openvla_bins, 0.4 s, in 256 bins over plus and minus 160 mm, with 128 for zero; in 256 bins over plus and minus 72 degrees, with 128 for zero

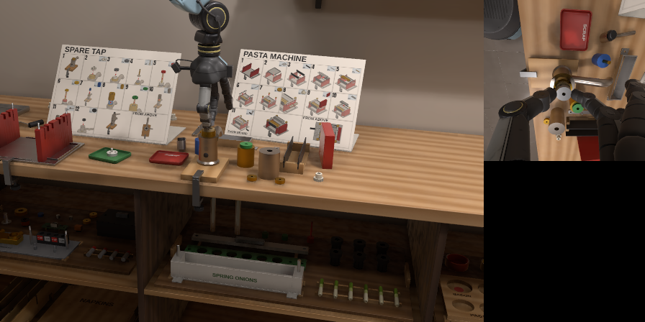R -89 -118 1583, -2 92 39, 21 -38 90, 25, tips 0 -26 176, 30 113 166, 0 22 178, -30 113 166. Camera 600, 3 -93 -35

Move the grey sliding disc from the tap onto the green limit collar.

147 108 127 128 128 128 17 128 128 128 128 121 132 128 127 128 128 121 132
